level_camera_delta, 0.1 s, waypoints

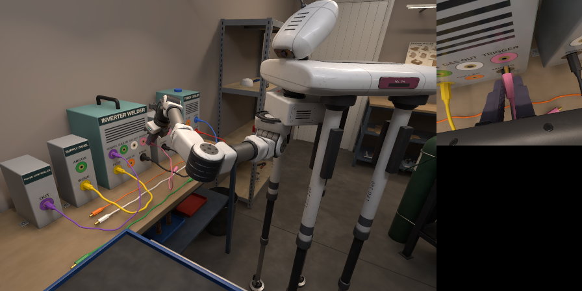R -285 396 957, -49 82 29, 50 -1 86, 14. Base. Camera 558, 1 39 92, 100 -3 0

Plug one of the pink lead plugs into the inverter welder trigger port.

R488500507500500500486 B500500500
